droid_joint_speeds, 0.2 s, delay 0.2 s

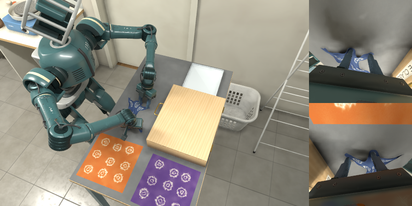R joints 98 39 -117 103 -74 54 -50, 427 -109 16, -8 31 -95, -97 -26 -1, 61. L joints 77 34 -91 104 -90 70 -40, 409 52 15, -10 -29 -95, 95 -31 0, 46. Torso joints 351. Base. Camera 827 -661 1091, -27 55 -79, 92 38 -5

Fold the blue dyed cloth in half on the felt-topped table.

[-0.07, -0.03, -0.01, -0.06, -0.02, -0.04, -0.03, 0.44, -0.05, 0.01, -0.01, -0.04, -0.01, -0.04, -0.05, 0.58, -0.003, 0.000, 0.000, 0.00]
